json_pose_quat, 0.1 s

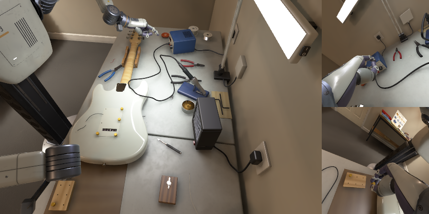R 434 -333 126, 0 0 -100, -100 10 0, 3, tips 15 37 125, 24 55 125, 7 56 126, -10 43 56, -22 42 51. L 429 464 139, 32 20 -93, -79 -48 -37, 0, tips 33 -78 94, 29 -110 121, 5 -40 64, -10 -37 59, -22 -37 54. Base. Camera 791 -405 716, -19 58 -79, 95 31 0
{"right": {"position": [0.434, -0.333, 0.126], "rotation": [0.002, -0.671, 0.741, -0.001], "gripper": 0.003, "thumb": [0.015, 0.037, 0.125], "index": [0.024, 0.055, 0.125], "middle": [0.007, 0.056, 0.126], "ring": [-0.010, 0.043, 0.056], "little": [-0.022, 0.042, 0.051]}, "left": {"position": [0.429, 0.464, 0.139], "rotation": [0.167, -0.856, 0.480, -0.093], "gripper": 0.000, "thumb": [0.033, -0.078, 0.094], "index": [0.029, -0.110, 0.121], "middle": [0.005, -0.040, 0.064], "ring": [-0.010, -0.037, 0.059], "little": [-0.022, -0.037, 0.054]}, "base": [0.000, 0.000, 0.000]}

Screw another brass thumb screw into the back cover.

{"right": {"position": [0.431, -0.274, 0.126], "rotation": [0.002, -0.737, 0.676, -0.001], "gripper": 0.000, "thumb": [0.015, 0.046, 0.122], "index": [0.023, 0.050, 0.124], "middle": [0.006, 0.050, 0.123], "little": [-0.021, 0.042, 0.051]}, "left": {"position": [0.429, 0.464, 0.138], "thumb": [0.033, -0.078, 0.095], "index": [0.029, -0.111, 0.121]}}
